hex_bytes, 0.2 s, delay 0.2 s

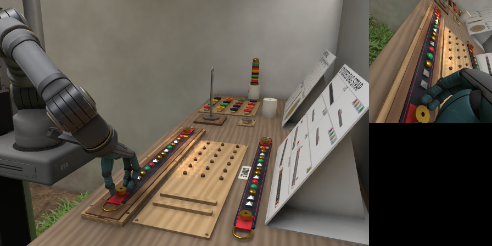R -129 321 618, 1 100 0, 60 0 80, 27, tips 13 20 104, 20 58 106, 5 59 105. Base. Camera 1140, 0 28 96, 100 -1 0

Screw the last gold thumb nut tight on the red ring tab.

7FC7FA8008078004E5ABA800800800800800800800800800800800800
